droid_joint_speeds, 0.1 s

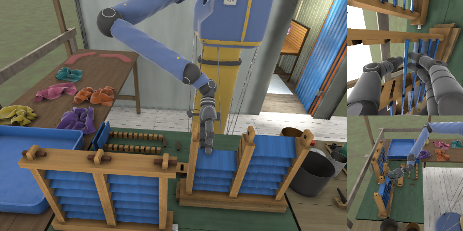R joints 70 47 -101 111 -15 -62 -69, 867 -180 1036, 82 1 -58, -58 1 -82, 9, tips 0 -15 176, 15 16 178, -15 16 178. Torso joints 928. Base. Camera 1441 -305 1613, -81 -2 -59, -5 100 4

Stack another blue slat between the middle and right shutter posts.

[0.00, 0.04, 0.02, 0.09, -0.04, -0.04, 0.02, 0.92, 0.000, -0.017, 0.000, 0.000, 0.000, 0.000, 0.000, 0.000, 0.000, 0.001, 0.000, 0.000, 0.00]
